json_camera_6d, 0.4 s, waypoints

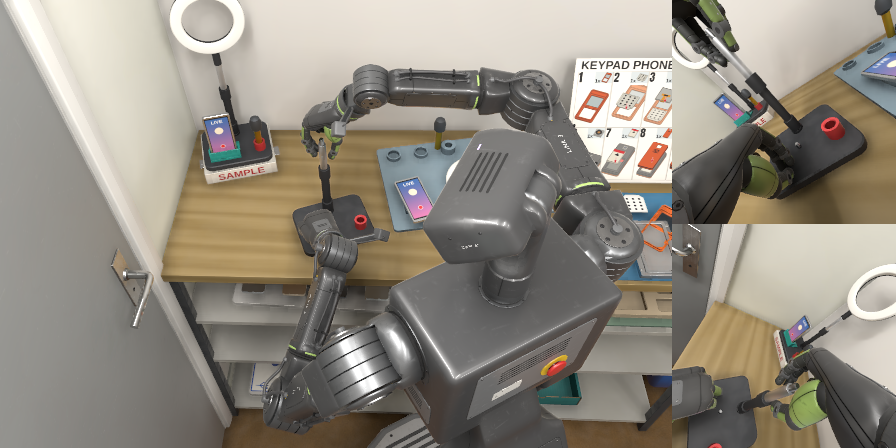R -27 -154 1320, 5 62 79, -90 -32 30, 22, tips 15 29 124, 24 64 126, 7 66 125, -10 41 61, -22 40 56. L -26 34 1404, -5 38 93, 32 88 -34, 1, tips 15 -41 123, 24 -56 125, 6 -56 125, -10 -40 66, -22 -39 60. Base. Camera 1148, -5 -62 -78
{"right": {"position": [-0.027, -0.154, 1.320], "rotation": [-0.436, 0.722, -0.537, -0.899, -0.317, 0.304], "gripper": 0.022, "thumb": [0.015, 0.029, 0.124], "index": [0.024, 0.064, 0.126], "middle": [0.007, 0.066, 0.125], "ring": [-0.010, 0.041, 0.061], "little": [-0.022, 0.040, 0.056]}, "left": {"position": [-0.026, 0.034, 1.404], "rotation": [0.945, -0.284, 0.165, 0.325, 0.882, -0.342], "gripper": 0.001, "thumb": [0.015, -0.041, 0.123], "index": [0.024, -0.056, 0.125], "middle": [0.006, -0.056, 0.125], "ring": [-0.010, -0.040, 0.066], "little": [-0.022, -0.039, 0.060]}, "base": [0.000, 0.000, 0.000]}

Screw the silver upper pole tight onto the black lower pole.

{"right": {"position": [-0.027, -0.154, 1.322], "rotation": [0.277, 0.746, -0.606, -0.960, 0.245, -0.137], "gripper": 0.011, "thumb": [0.015, 0.033, 0.124], "index": [0.024, 0.059, 0.126], "middle": [0.007, 0.061, 0.125], "ring": [-0.010, 0.040, 0.066], "little": [-0.021, 0.039, 0.059]}, "left": {"position": [-0.026, 0.044, 1.415], "rotation": [0.944, -0.281, 0.171, 0.326, 0.874, -0.360], "gripper": 0.020, "thumb": [0.015, -0.021, 0.127], "index": [0.024, -0.056, 0.125], "middle": [0.006, -0.056, 0.125], "ring": [-0.010, -0.040, 0.066], "little": [-0.021, -0.039, 0.060]}, "base": [0.000, 0.000, 0.000]}
